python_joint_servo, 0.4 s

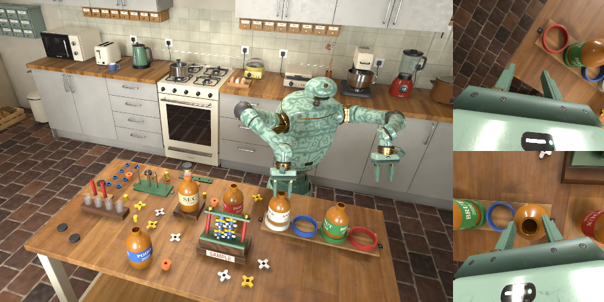R joints -12 127 18 107 117 -64 -109, 548 -415 190, 38 -13 -92, -32 -95 0, 54. L joints 121 16 -92 74 -120 97 16, 648 50 247, 38 -9 -92, -24 -97 0, 54. Torso joints 222. Base. Camera 1460 -1013 1106, -79 28 -54, 32 95 2
right.servo_j([-0.201, 2.213, 0.309, 1.871, 2.046, -1.125, -1.896])
right.gripper.move(0.054)
left.servo_j([2.121, 0.273, -1.613, 1.286, -2.089, 1.696, 0.274])
left.gripper.move(0.054)
torso.move(0.222)
base.move(0.000, 0.000, 0.000)

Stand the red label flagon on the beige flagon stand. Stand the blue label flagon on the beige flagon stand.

right.servo_j([-0.167, 2.221, 0.314, 1.856, 2.100, -1.168, -1.914])
left.servo_j([2.122, 0.274, -1.613, 1.286, -2.088, 1.696, 0.274])
